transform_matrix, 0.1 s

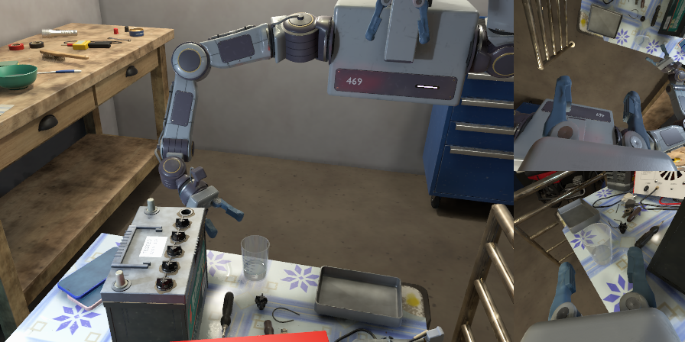R 335 -326 104, 41 83 -38, 90 -43 5, 72. L 310 -22 526, 0 0 -100, 0 -100 0, 72. Base. Camera 1138 -69 699, -85 -20 -48, -23 97 1
right matrix: 0.126 0.902 0.413 0.335 0.361 -0.430 0.828 -0.326 0.924 0.045 -0.380 0.104; gripper: 0.072
left matrix: 1.000 0.000 0.000 0.310 0.000 -1.000 0.002 -0.022 0.000 -0.002 -1.000 0.526; gripper: 0.072
base: 0.000 0.000 0.000

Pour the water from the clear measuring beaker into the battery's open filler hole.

right matrix: 0.170 0.864 0.473 0.335 0.297 -0.503 0.812 -0.320 0.939 0.003 -0.343 0.087
left matrix: 1.000 0.000 0.000 0.310 0.000 -1.000 0.000 -0.022 0.000 0.000 -1.000 0.526
